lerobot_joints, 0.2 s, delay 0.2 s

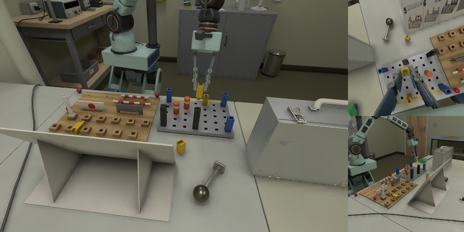R joints -74 32 -16 89 -9 50 62, 355 486 203, 31 3 -95, 8 -100 -1, 23. Torso joints 279. Base. Camera 961 534 533, -76 -18 -63, -26 97 3
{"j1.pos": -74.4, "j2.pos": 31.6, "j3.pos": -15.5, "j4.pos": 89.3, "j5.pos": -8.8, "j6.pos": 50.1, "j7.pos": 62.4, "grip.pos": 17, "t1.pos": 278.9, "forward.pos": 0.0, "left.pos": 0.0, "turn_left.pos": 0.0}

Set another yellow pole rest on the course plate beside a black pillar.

{"j1.pos": -75.9, "j2.pos": 40.0, "j3.pos": -13.7, "j4.pos": 86.4, "j5.pos": -8.9, "j6.pos": 44.2, "j7.pos": 64.0, "grip.pos": 9, "t1.pos": 278.9, "forward.pos": 0.0, "left.pos": 0.0, "turn_left.pos": 0.0}
